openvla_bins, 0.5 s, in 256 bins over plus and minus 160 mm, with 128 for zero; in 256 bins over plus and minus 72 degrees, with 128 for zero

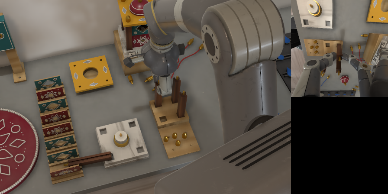R 39 -40 1219, -1 54 84, -28 -81 52, 12, tips 0 -19 175, 30 119 161, 0 16 177, -30 120 161. Base. Camera 1931, 1 -57 -82

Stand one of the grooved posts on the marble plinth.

126 113 102 128 129 131 0 128 125 130 128 118 135 128 132 131 128 117 135 128 128 128
